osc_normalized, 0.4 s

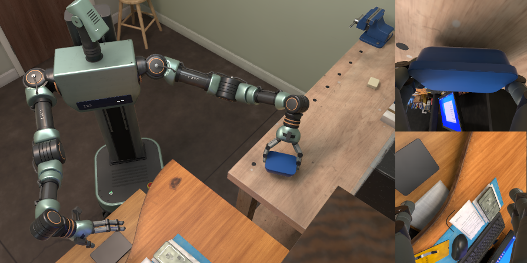R 682 -40 127, -6 57 -82, -9 81 57, 126, tips 0 -75 145, 12 73 147, -12 74 146. L 543 649 170, 51 -30 -81, 50 87 -1, 106, tips 0 64 146, 12 -59 146, -12 -60 146. Camera 1198 181 1292, -61 13 -78, 21 98 0

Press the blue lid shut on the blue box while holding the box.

[0.000, -0.001, 0.000, 0.000, 0.000, 0.000, -1.00, 0.000, 0.000, 0.000, 0.000, 0.000, 0.000, 0.000, 0.000, 0.000, -0.009, 0.058, -0.149, 0.000, 0.000, 0.000, -0.45, 0.000, 0.000, 0.000, 0.000, 0.000, 0.000, 0.000, 0.000, 0.000]
